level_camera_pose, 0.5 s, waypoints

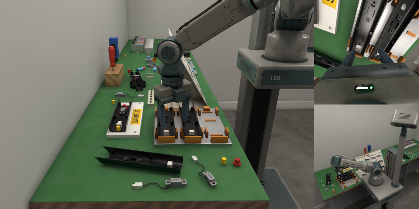R 49 376 734, 5 100 2, 89 -5 45, 72. Base. Camera 446, -1 40 91, 100 1 0
R512594434505600502589495545072 B500500500

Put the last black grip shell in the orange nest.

R495594410501600502549498587072
